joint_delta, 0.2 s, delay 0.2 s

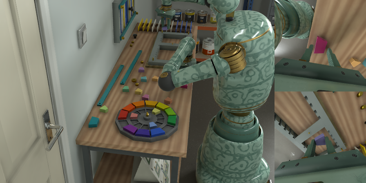R joints 130 77 -112 89 -123 115 -94, 490 -512 152, 0 -1 -100, 92 -38 0, 32. L joints 79 9 -81 124 123 -137 -103, 322 -8 43, 0 0 -100, 100 8 0, 47. Torso joints 207. Base. Camera 276 1638 973, 16 -83 -53, -98 -19 -1

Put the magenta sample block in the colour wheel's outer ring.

R500500500500500500500487 L470508498494474497477500 B500500500
